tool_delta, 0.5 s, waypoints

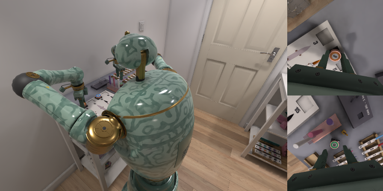R -170 542 985, 0 100 -1, -58 0 82, 50. L -366 587 696, 0 100 0, -22 0 97, 36. Base. Camera 625, 2 59 81, 100 -3 0

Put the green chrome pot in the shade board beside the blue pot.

R498498556500500500497 L500500502500500620485 B500500500
